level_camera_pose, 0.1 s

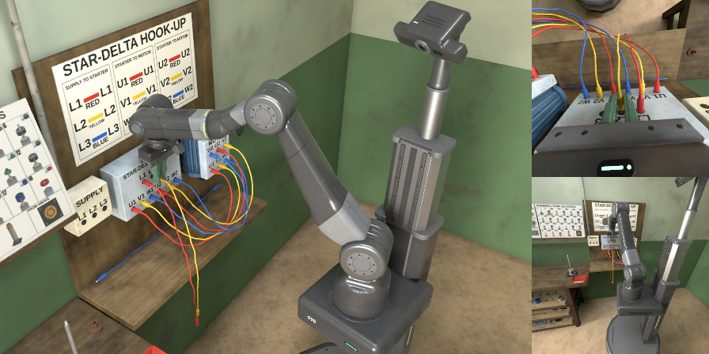R -308 866 1245, -8 100 5, -56 0 -83, 12. Base. Camera 1903, 0 57 82, 100 0 0
R423717561492600505444500417012 B500500500

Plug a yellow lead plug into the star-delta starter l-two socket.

R421716563492600505444500417000
